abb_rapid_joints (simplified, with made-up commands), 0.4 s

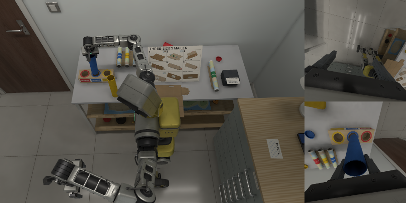R joints 104 79 -101 85 -104 85 -97, 445 -560 291, 16 -27 -95, 97 24 10, 53. L joints -1 132 29 94 136 -107 23, 328 347 553, 0 0 -100, 0 -100 0, 110. Torso joints 466. Base. Camera 32 516 1508, -1 -49 -87, -100 3 0
T_ROB_R: MoveAbsJ [104.3,79.2,-101.4,84.6,-103.9,85.0,-97.5], v10, fine, tool0;
T_ROB_R: g_MoveTo 53.3;
T_ROB_L: MoveAbsJ [-1.3,131.6,28.7,93.8,135.8,-107.1,22.6], v10, fine, tool0;
T_ROB_L: g_MoveTo 110.0;
Set_torso [465.5];
Set_base [0.0,0.0,0.0];

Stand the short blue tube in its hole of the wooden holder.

T_ROB_R: MoveAbsJ [102.7,79.0,-102.0,84.6,-104.2,83.3,-96.8], v40, fine, tool0;
T_ROB_R: g_MoveTo 50.4;
Set_base [-0.1,0.0,0.0];
